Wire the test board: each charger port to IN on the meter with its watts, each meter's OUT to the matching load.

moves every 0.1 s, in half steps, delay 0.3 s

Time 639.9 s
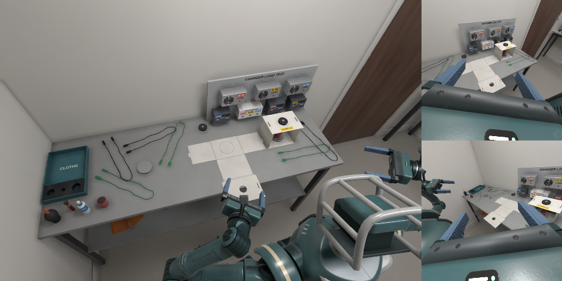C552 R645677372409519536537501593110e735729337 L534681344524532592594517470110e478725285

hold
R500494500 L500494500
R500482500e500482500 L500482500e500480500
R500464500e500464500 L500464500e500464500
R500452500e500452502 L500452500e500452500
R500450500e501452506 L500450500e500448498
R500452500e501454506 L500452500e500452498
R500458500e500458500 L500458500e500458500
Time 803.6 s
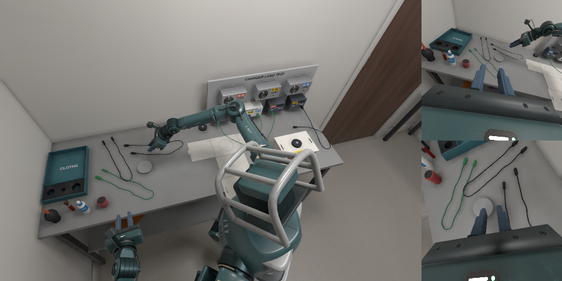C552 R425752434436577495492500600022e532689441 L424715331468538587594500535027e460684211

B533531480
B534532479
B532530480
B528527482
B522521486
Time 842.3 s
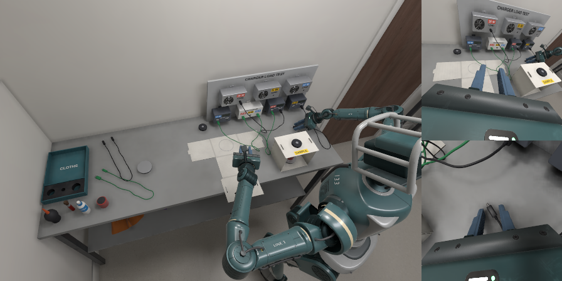C552 R641781504438576519530500596031e725700454 L544715412508538592600500491027e525684288

R500508500500500498469
hold
hold
hold
hold
hold
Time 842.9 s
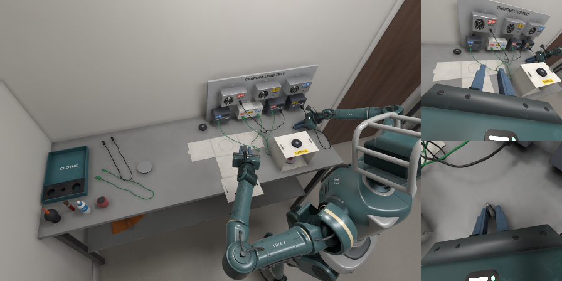C552 R641781504438577519530500596012e725700454 L544715412508538592600500491027e525684288

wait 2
R500500502
R500488502
R498466502500504500500
R494446501500508500500
R486428503500518500500
R482418503500526500500
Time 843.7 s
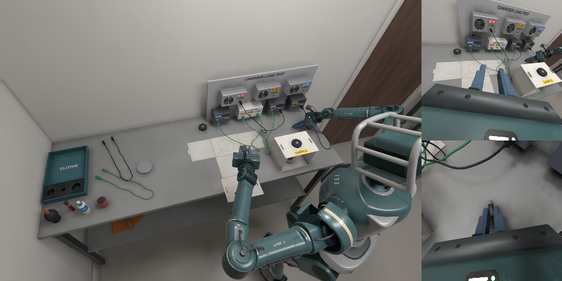C552 R641778504439577519531500595011e726699454 L544715412508538592600500491027e525684288

R479408506502534500500
R475406507500538500500
R473404507500538500500
R472406505500538500500
R472408505500538502500
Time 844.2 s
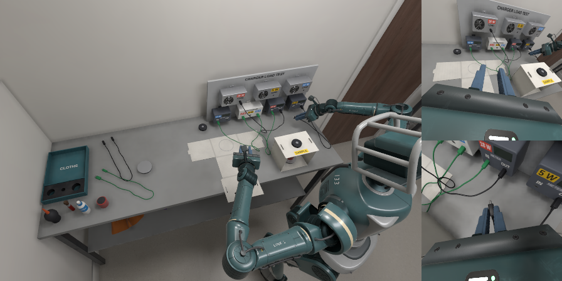C552 R636756505445577534552500585011e729693452 L544715412508538592600500491027e525684288

R469416506500538502500
R457434510500538500500e442462529
R441452513500538500500e421456535
R423474514500536500500
R412490516500536500500
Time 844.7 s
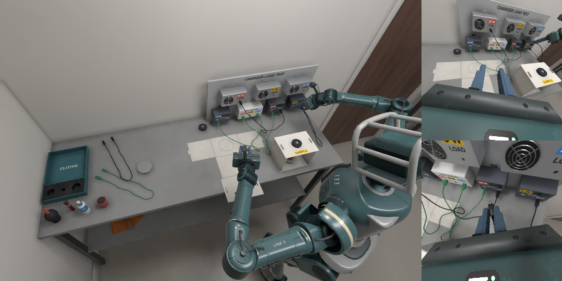C552 R628734507460577550578500563011e721687456 L544715412508538592600500491027e525684288

R412500518502534500500
R420504519502532500500
R440508517500524502500
R460512516500514502500
R480514514
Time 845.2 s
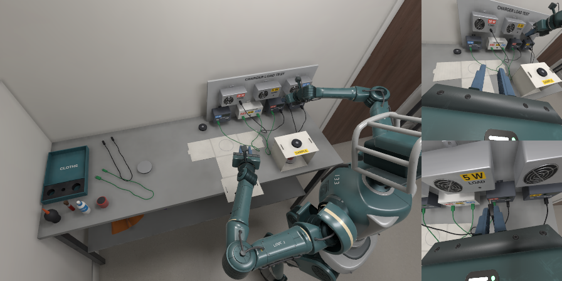C552 R607731511478577560594499535011e692679464 L543715412508538592600500491027e525684288

R492512510500502500500
hold
hold
hold
hold
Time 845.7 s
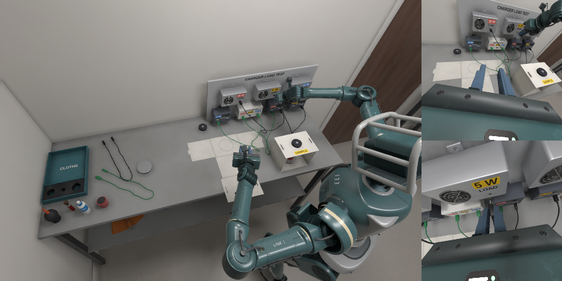C552 R601733514482577562596500528011e683681464 L544715412508538592600500491027e525684288

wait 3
R502502510
R501504518
R498504521
R495502517
R495500515
R496500513
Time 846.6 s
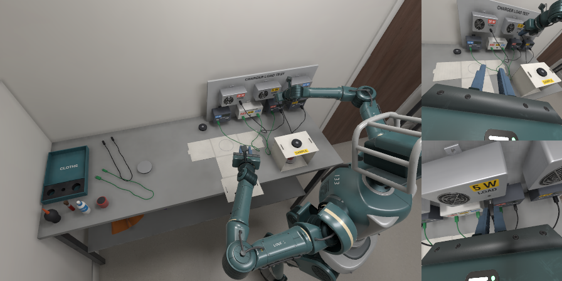C552 R601734517482577561596500528011e682681464 L544715412508538592600500491027e525684288

R498500509
hold
hold
R498500511
R497500517
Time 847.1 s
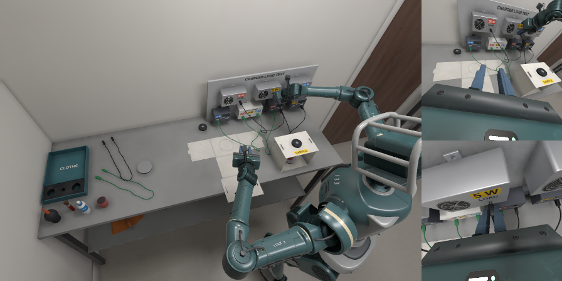C552 R600734519482577561596500528011e681682464 L544715412508538592600500491027e525684288

R496500521e491494498
R495500525e489496498
R495500525
R493500530504500501500
hold
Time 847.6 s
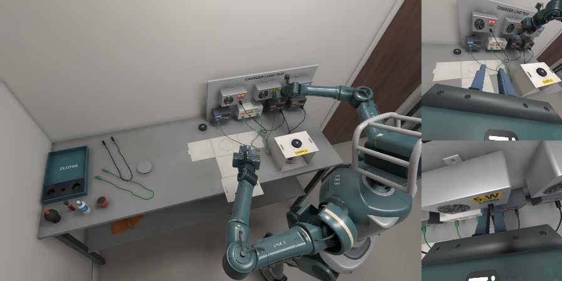C552 R600734521482578560596500528011e679681464 L544715412508537592600500491027e525684288

R495500525
R497500517
R499500508507500503510
R499500506505500503508
hold
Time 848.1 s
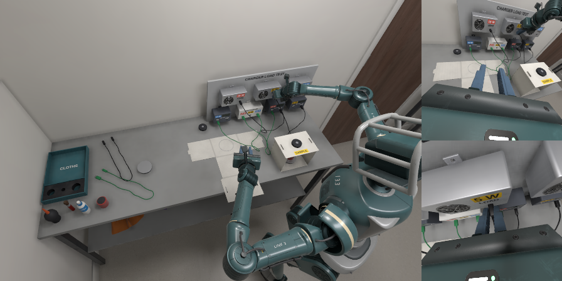C552 R600734521483578560596499528011e679681464 L544715412508537592600500491027e525684288

hold
R502498498
R504494489
R508490476
R509488470
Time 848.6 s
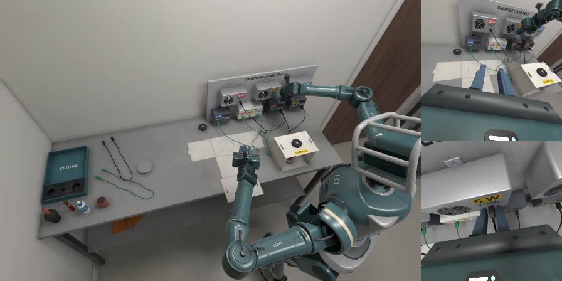C552 R600734521482577561596500528019e680681464 L544715412508538592600500491027e525684288

R507488474
R505494485
R501498494
hold
hold
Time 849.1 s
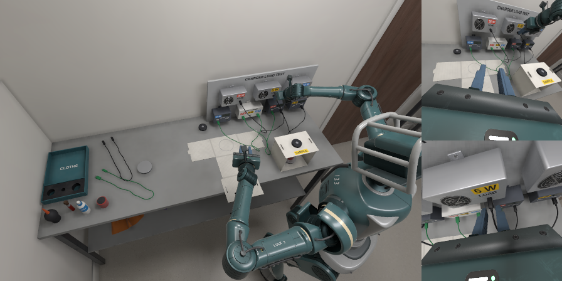C552 R602731516482577562596500528019e684680464 L544715412508538592600500491027e525684288

R498494498500498500500
R491486494500496500505
R474476482500490500500
R456470470500482500509
R437470455500472500500
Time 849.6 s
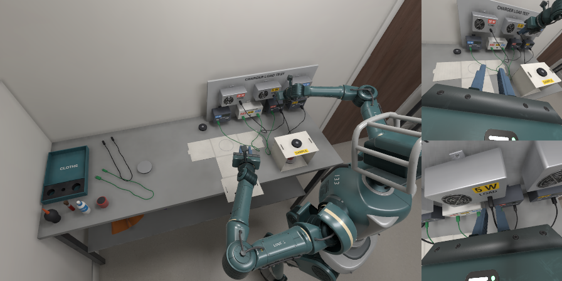C552 R601730515481577561596500530019e684679464 L544715412508538592600500491027e525684288

R423474445500466500500e466482494
R414478441500464500500
R413482439500464500500
R420486442500466500500
R430486450500472500500
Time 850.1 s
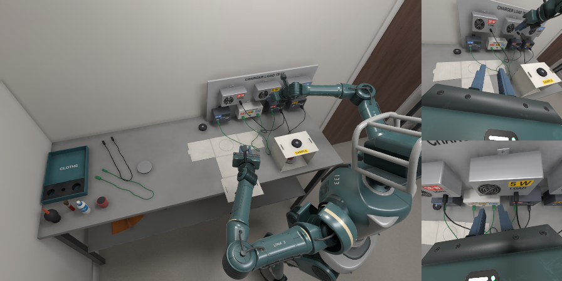C552 R584723503466576555585500552028e676676463 L544715412508538592600500491027e525684288

R449490465498480500500
R470494479498486500500
R488498492
hold
hold
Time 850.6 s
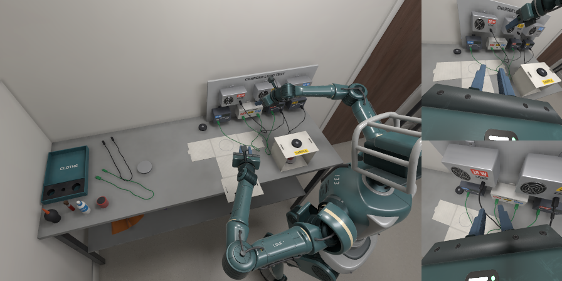C552 R568720491455577545571500570028e667676461 L543715412508538592600500491027e525684288

R500500500
hold
B502503501
B504509504
B507515507
B510520509
B513525511
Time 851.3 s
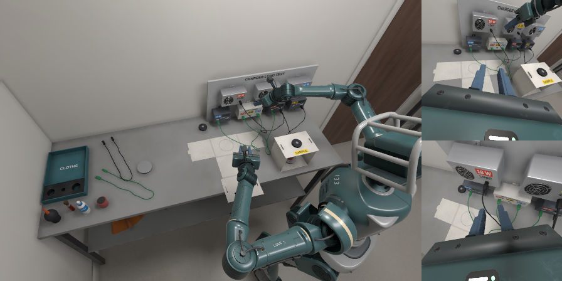C552 R566720490454577545570500571028e665676461 L542715412508538592600500492027e524684287

B515530513
B517533515
B518535516
B518536516
B518536516
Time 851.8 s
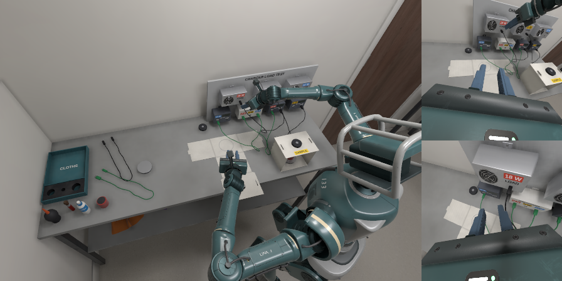C552 R544720483452577543567500574028e645676458 L524715403504538593600500496027e511684278

B518536516
B517534515
B516531514
B514527512
B511523510
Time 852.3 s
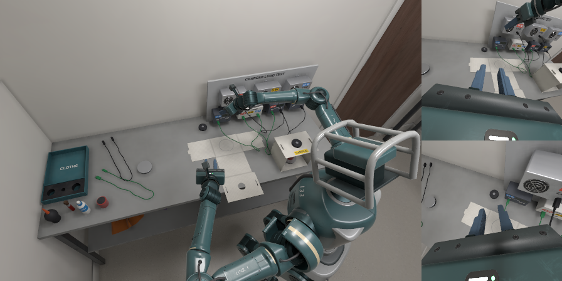C552 R515720471450577540562500578028e617676452 L499715390499538593600500502027e494684265

B508517508
B506511505
B503506502
B502504501
B505507504
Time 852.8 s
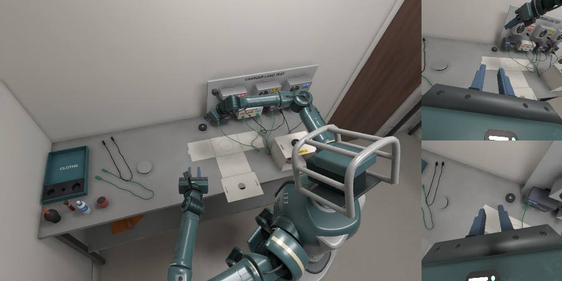C552 R498720463449577538560500580028e601676448 L486715382495538593600500505027e485684257

B510513507
B515520510
B518525512
B521530514
B523533516
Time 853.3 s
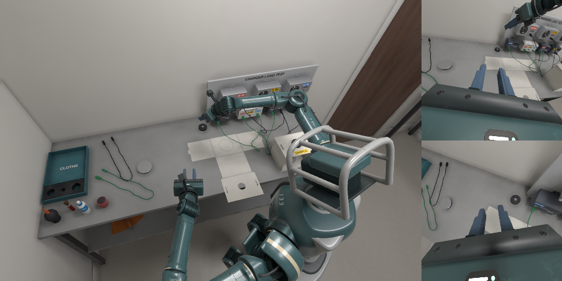C552 R490720460448577537558500581028e593676446 L479715379493538592600500507027e480684253

B525536518
B526536518
B526536517
B524534516
B522531516
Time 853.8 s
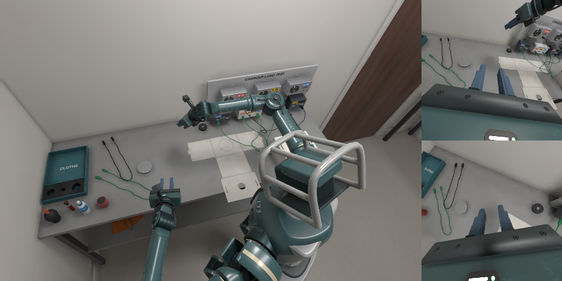C552 R461720448446577534553500585028e564676440 L454715366488538592599500513027e464684241

B519527514
B516523511
B512517508
B508511505
hold
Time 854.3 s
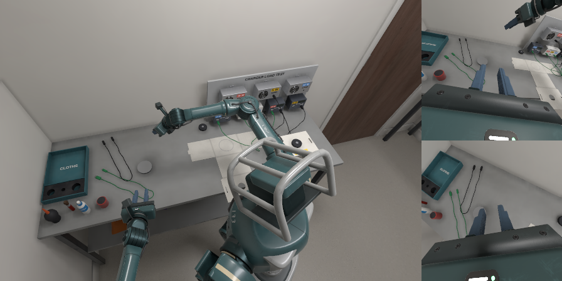C552 R435720435444577531549500587028e539676434 L434715353483538591598500518027e450684229

B504504502
B509509506
B517517510
B523523513
B528528515
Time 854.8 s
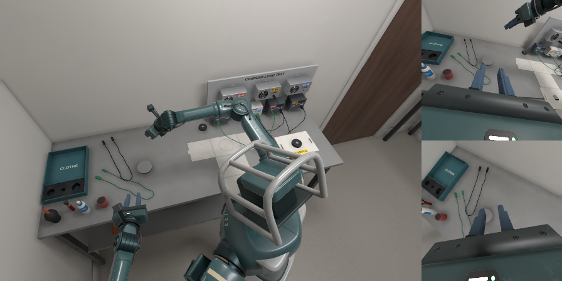C552 R429719432443577530547501588028e532676432 L428714350481538591598500520027e445684226

B531532517
B533535519
B534536520
B534535519
B532533518
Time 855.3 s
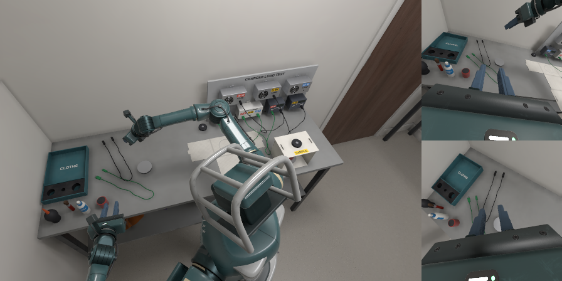C552 R401720420442577527542500591028e505676426 L405715338476538590597500526027e430684215

B528530516
B524525514
B518518510
R502500502 B512512507
R502500502500500502500
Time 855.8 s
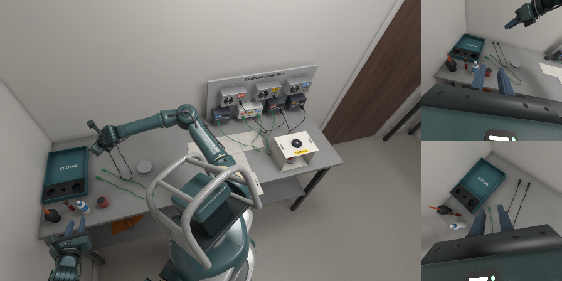C552 R371720404440577523536500593028e475676417 L381715323471538588595500532027e414684202

hold
hold
hold
hold
hold
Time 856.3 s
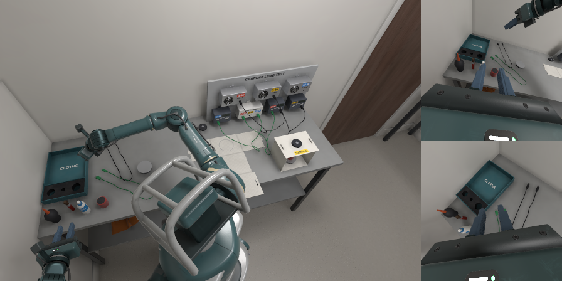C552 R367720402440576523535500594028e470676415 L377715320470538588594500533027e411684199

hold
R500510500
R500524498
R500544498
R502562498
R502580498
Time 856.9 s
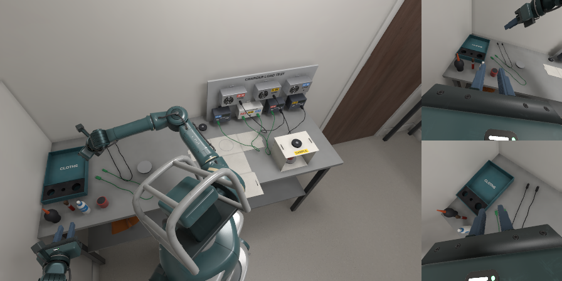C552 R366721402440576523535500594028e469677416 L377715320470538588594500533027e411684199

R499588496
R501592494
R501592494e487540496
R501590494e487540494
R501590496e486538492
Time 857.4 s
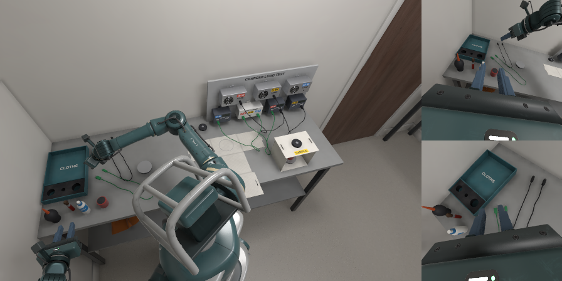C552 R366740401440577522535500594028e467686416 L377715320470538588594500533027e411684199

R501582496e486540492
R500570498
R499550496
R502532498
R502514500
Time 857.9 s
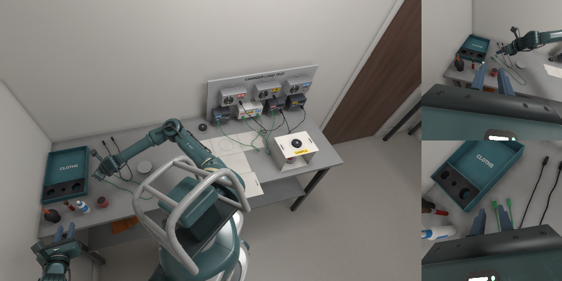C552 R367763399440577522535500594028e464697414 L377715320470538587594500533027e411684199

hold
hold
R500500500
hold
hold
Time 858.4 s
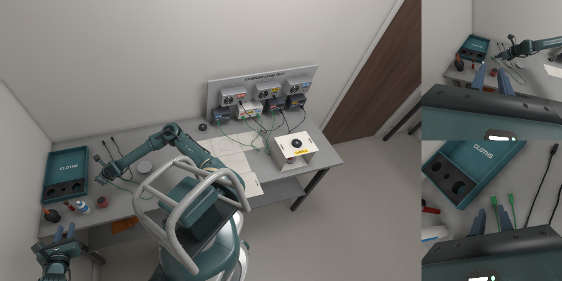C552 R367769399440577522535500594028e464699414 L377715320470538588594500533027e411684199

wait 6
R493508505
R482518512500502500500
R471530518500504500500
R465534519500504500500
R471534518
R480528512500502500500
R491524506
R496520501
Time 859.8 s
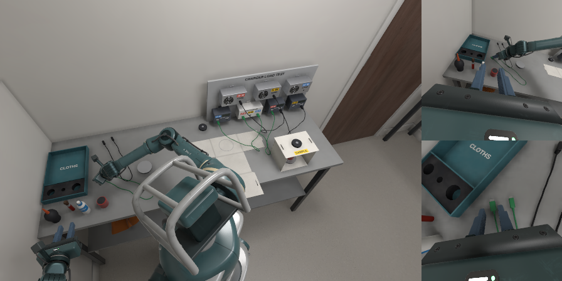C552 R360776403441577524537500593028e459705408 L377715320470538587594500533027e411684199

R500516502
R500510500
R500506500
hold
hold
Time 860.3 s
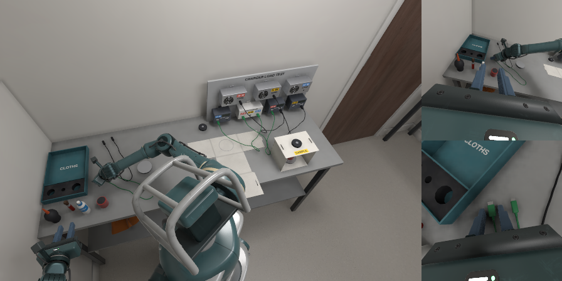C552 R358781404441577524538500592028e457708406 L377715320470538588594500533027e411684199

R500504500500500500472
hold
hold
hold
hold
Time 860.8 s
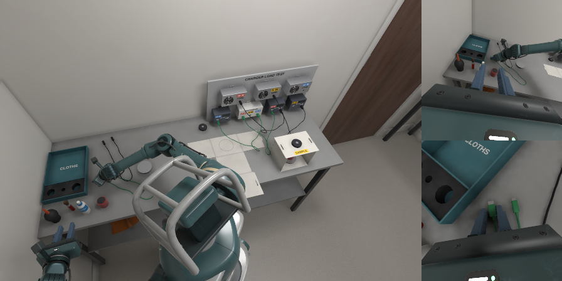C552 R358781403440576524538501593016e457709406 L377715320470538588594500533027e411684199

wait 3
R502494502
R502482502
R504456499e506466513
R510434498500500502500
R523418494503500504500
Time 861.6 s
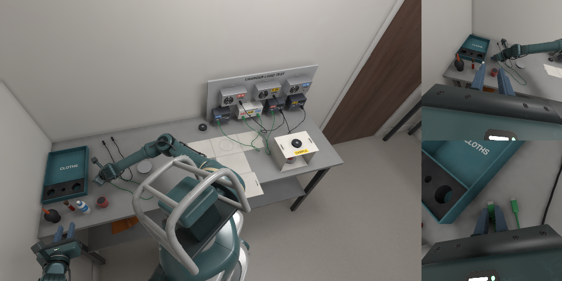C552 R359780404440577524538500592015e458708407 L377715320470538588594500533027e411684199

R533410490503498504500
R539404489501498504500
R541402488501498506500e545442534
R544402488503498506500e544440528
R544404488503498504500
